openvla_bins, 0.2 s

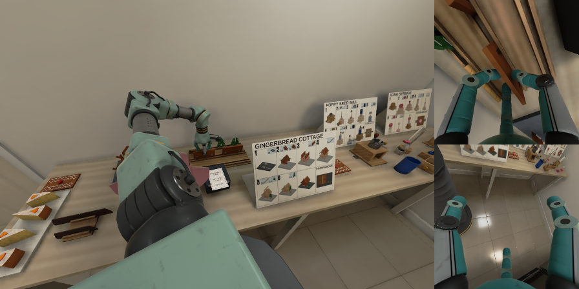R 376 366 -133, 30 5 95, 92 25 -30, 142, tips 0 -82 147, 71 41 147, -71 41 147. L -77 42 855, 0 76 65, 22 63 -74, 21, tips 0 18 146, 16 -9 147, -16 -9 147. Base. Head 62 40. Camera 1447, 0 -76 -64

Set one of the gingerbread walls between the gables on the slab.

128 128 128 128 128 128 255 128 128 128 128 128 128 128 128 128 128 128 128 128 128 128 22 128 125 128 126 130 128 131 130 128 128 128 128 128 128
